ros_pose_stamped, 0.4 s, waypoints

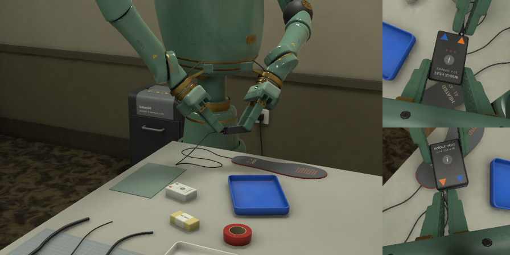R 239 -333 103, 59 31 -75, 75 -56 36, 7. L 292 -281 104, -14 -66 -74, -76 55 -35, 41. Camera 958 -1458 541, -55 77 -31, 81 58 0
right_pose: {position: {x: 0.2388, y: -0.3326, z: 0.1035}, orientation: {x: 0.808, y: 0.470, z: 0.354, w: 0.016}}
right_gripper: {position: 0.0068}
left_pose: {position: {x: 0.2915, y: -0.2815, z: 0.1044}, orientation: {x: 0.369, y: -0.856, z: 0.294, w: 0.209}}
left_gripper: {position: 0.0413}

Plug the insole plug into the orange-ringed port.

right_pose: {position: {x: 0.2372, y: -0.3364, z: 0.1029}, orientation: {x: 0.809, y: 0.470, z: 0.353, w: 0.017}}
right_gripper: {position: 0.0000}
left_pose: {position: {x: 0.2913, y: -0.2814, z: 0.1047}, orientation: {x: 0.369, y: -0.856, z: 0.296, w: 0.211}}
left_gripper: {position: 0.0315}
